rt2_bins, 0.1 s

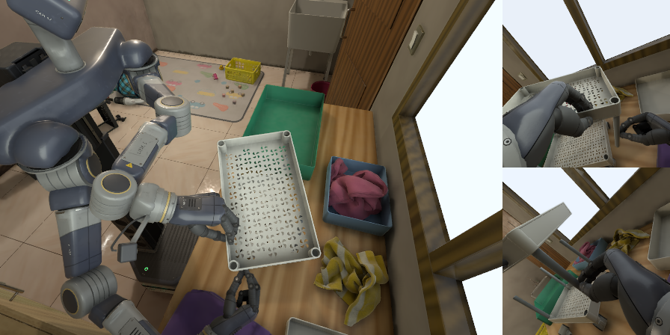R 512 -341 164, -7 100 -4, 100 7 7, 0, tips 15 44 123, 23 53 125, 6 53 125, -10 40 63, -21 39 57. L 474 -308 306, 42 -5 -91, -87 -30 -38, 0, tips 13 -39 123, 25 -51 125, 6 -52 125, -10 -43 56, -22 -42 51. Base. Camera 547 -509 788, -7 64 -76, 99 12 1

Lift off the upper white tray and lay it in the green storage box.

0 128 127 128 128 128 128 255 128 126 128 128 129 128 128 130 128 128 128 128 128 128 128 128 128 128 130 129 128 254 128 128 128 128 127 127 128 128 128 128 128 128 128 128 128 128 128 128
